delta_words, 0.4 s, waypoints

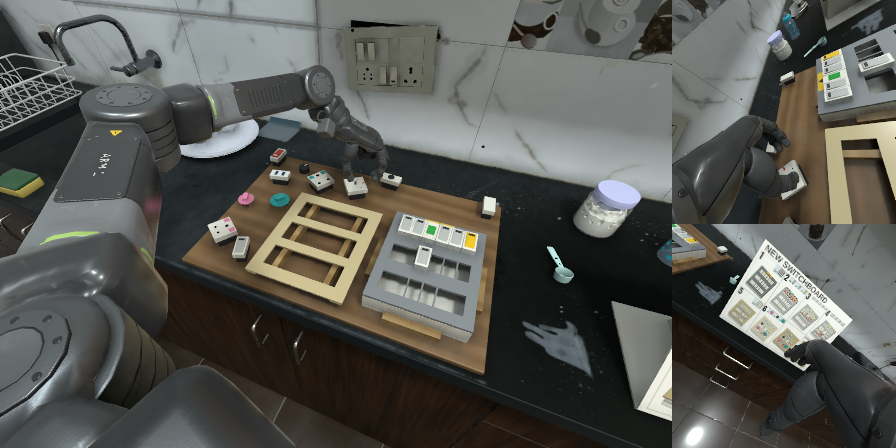R 552 316 -128, 0 100 0, 41 0 91, 96, tips 15 -12 123, 21 106 124, 4 106 125, -13 107 122, -28 104 102. L 53 449 589, -1 100 -1, -99 -1 -11, 39, tips 15 -20 124, 23 -73 125, 6 -73 125, -10 -40 66, -22 -39 59. Base. Head 38 44. Camera 541, -1 72 70, 100 2 0

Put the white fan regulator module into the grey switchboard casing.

R right 0t500500500i500500500m500500500r500500500l500500500 L left 16 down 25 away 33 tipaway 1 ccw 5 open 1t500501500i500500500m500500500r500500500l500500500 B500500500 E500500
